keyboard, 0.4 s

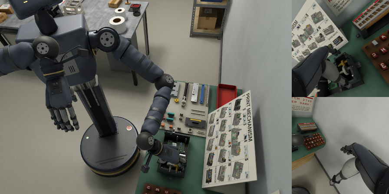R -284 544 373, 0 100 0, 22 0 -98, 96, tips 15 -12 123, 21 106 124, 4 106 125, -13 107 122, -28 104 102. L 46 927 321, 3 100 4, -98 2 22, 96, tips 15 11 123, 24 -104 125, 6 -105 125, -10 -40 66, -21 -39 60. Base. Camera 1020, -6 79 62, 100 8 0

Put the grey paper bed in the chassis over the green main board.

L> d2 r4 w13 x7 thumb 0 -12 1 index 0 10 1 middle 0 8 0
